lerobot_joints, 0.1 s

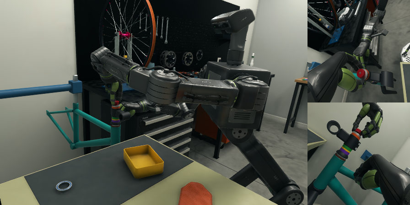R joints 13 31 -28 117 -164 29 -160, 526 -93 18, 63 36 -70, 61 33 72, 0, tips 14 42 123, 21 51 126, 4 50 125, -12 51 122, -28 53 109. L joints 94 16 -80 62 119 -81 -57, 528 -3 145, 0 0 -100, 23 97 0, 32, tips 15 -23 125, 23 -71 126, 6 -71 125, -10 -40 66, -21 -39 59. Torso joints 351. Base. Camera 414 896 414, -6 -96 -28, -100 4 6
{"right_j1.pos": 13.2, "right_j2.pos": 31.3, "right_j3.pos": -27.5, "right_j4.pos": 116.9, "right_j5.pos": -164.0, "right_j6.pos": 28.9, "right_j7.pos": -160.5, "right_grip.pos": 0, "right_thumb_x.pos": 14.4, "right_thumb_y.pos": 42.0, "right_thumb_z.pos": 122.9, "right_index_x.pos": 21.3, "right_index_y.pos": 51.4, "right_index_z.pos": 125.7, "right_middle_x.pos": 4.3, "right_middle_y.pos": 49.7, "right_middle_z.pos": 124.9, "right_ring_x.pos": -12.3, "right_ring_y.pos": 51.1, "right_ring_z.pos": 121.8, "right_little_x.pos": -27.8, "right_little_y.pos": 52.8, "right_little_z.pos": 109.4, "left_j1.pos": 94.3, "left_j2.pos": 15.9, "left_j3.pos": -80.2, "left_j4.pos": 61.6, "left_j5.pos": 119.3, "left_j6.pos": -80.9, "left_j7.pos": -57.0, "left_grip.pos": 34, "left_thumb_x.pos": 15.0, "left_thumb_y.pos": -23.3, "left_thumb_z.pos": 124.6, "left_index_x.pos": 23.3, "left_index_y.pos": -70.7, "left_index_z.pos": 125.9, "left_middle_x.pos": 5.8, "left_middle_y.pos": -70.5, "left_middle_z.pos": 125.4, "left_ring_x.pos": -9.9, "left_ring_y.pos": -40.3, "left_ring_z.pos": 66.1, "left_little_x.pos": -21.2, "left_little_y.pos": -39.4, "left_little_z.pos": 59.3, "t1.pos": 351.1, "forward.pos": 0.0, "left.pos": 0.0, "turn_left.pos": 0.0}

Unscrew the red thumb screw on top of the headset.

{"right_j1.pos": 13.1, "right_j2.pos": 31.3, "right_j3.pos": -27.5, "right_j4.pos": 116.9, "right_j5.pos": -164.0, "right_j6.pos": 28.9, "right_j7.pos": -160.5, "right_grip.pos": 0, "right_thumb_x.pos": 15.3, "right_thumb_y.pos": 43.7, "right_thumb_z.pos": 122.9, "right_index_x.pos": 21.6, "right_index_y.pos": 48.4, "right_index_z.pos": 125.4, "right_middle_x.pos": 4.4, "right_middle_y.pos": 49.4, "right_middle_z.pos": 124.7, "right_ring_x.pos": -12.3, "right_ring_y.pos": 51.2, "right_ring_z.pos": 121.8, "right_little_x.pos": -27.6, "right_little_y.pos": 53.5, "right_little_z.pos": 109.4, "left_j1.pos": 94.5, "left_j2.pos": 4.9, "left_j3.pos": -78.0, "left_j4.pos": 41.9, "left_j5.pos": 120.9, "left_j6.pos": -99.2, "left_j7.pos": -83.7, "left_grip.pos": 34, "left_thumb_x.pos": 15.1, "left_thumb_y.pos": -23.0, "left_thumb_z.pos": 124.5, "left_index_x.pos": 23.2, "left_index_y.pos": -70.6, "left_index_z.pos": 125.9, "left_middle_x.pos": 5.8, "left_middle_y.pos": -70.5, "left_middle_z.pos": 125.4, "left_ring_x.pos": -10.0, "left_ring_y.pos": -40.6, "left_ring_z.pos": 65.3, "left_little_x.pos": -21.8, "left_little_y.pos": -39.4, "left_little_z.pos": 58.9, "t1.pos": 351.1, "forward.pos": -0.1, "left.pos": -0.1, "turn_left.pos": 0.0}
